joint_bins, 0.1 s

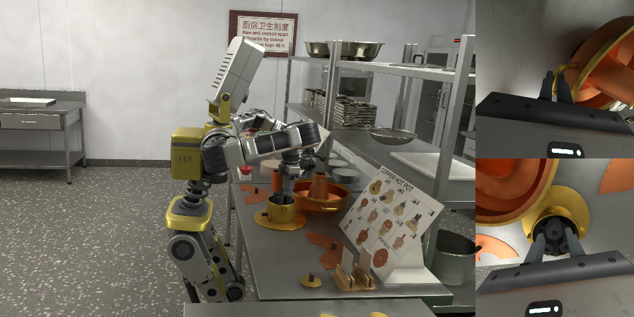R joints 105 -7 -107 93 -75 71 83, 331 107 129, 0 0 -100, 22 -98 0, 41. L joints 96 64 -120 71 -52 68 -1, 466 398 67, 1 -43 -91, 11 -90 42, 10. Torso joints 401. Base. Camera 110 -1441 690, 0 96 -27, 100 1 5

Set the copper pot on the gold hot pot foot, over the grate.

127 128 131 130 128 130 110 94 128 128 128 128 128 128 128 0 128 128 128 128
